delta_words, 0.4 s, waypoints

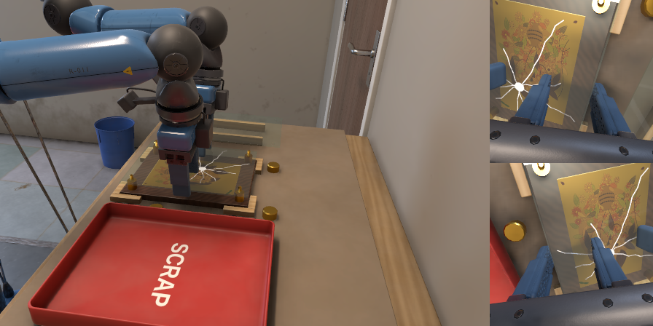R -82 342 573, 2 98 19, 12 -20 97, 50. L -68 342 696, -3 98 -20, 11 20 97, 51. Base. Camera 401, 3 47 88, 100 -5 0

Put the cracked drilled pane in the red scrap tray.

R up 3 away 4 tipaway 1 close 1 L up 3 near 4 tipnear 1 close 1 B500500500
